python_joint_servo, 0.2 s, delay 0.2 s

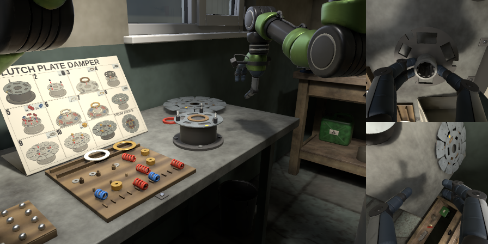R joints 33 -10 118 0 -110 -1, 409 -433 149, 52 -33 -79, 66 -43 61, 60, tips 0 -39 145, 12 38 146, -12 38 146. L joints 20 31 50 23 -46 143, 677 405 56, 0 0 -100, 100 -10 0, 37, tips 0 26 145, 12 -28 146, -12 -28 147. Torso joints 795. Base. Camera -90 426 347, 64 -70 -32, -74 -68 -1
right.servo_j([0.584, -0.179, 2.065, 0.003, -1.922, -0.009])
right.gripper.move(0.060)
right.move_thumb(0.000, -0.039, 0.145)
right.move_index(0.012, 0.038, 0.146)
right.move_middle(-0.012, 0.038, 0.146)
left.servo_j([0.350, 0.539, 0.875, 0.401, -0.803, 2.503])
left.gripper.move(0.037)
left.move_thumb(0.000, 0.026, 0.145)
left.move_index(0.012, -0.028, 0.146)
left.move_middle(-0.012, -0.028, 0.147)
torso.move(0.795)
base.move(0.000, 0.000, 0.000)

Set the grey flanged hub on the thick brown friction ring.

right.servo_j([0.585, -0.179, 2.063, 0.004, -1.921, -0.010])
right.gripper.move(0.061)
right.move_thumb(0.000, -0.040, 0.145)
left.servo_j([0.259, 0.366, 1.338, 0.361, -1.092, 2.571])
left.gripper.move(0.022)
left.move_thumb(0.000, 0.004, 0.136)
left.move_index(0.012, -0.009, 0.141)
left.move_middle(-0.012, -0.009, 0.141)
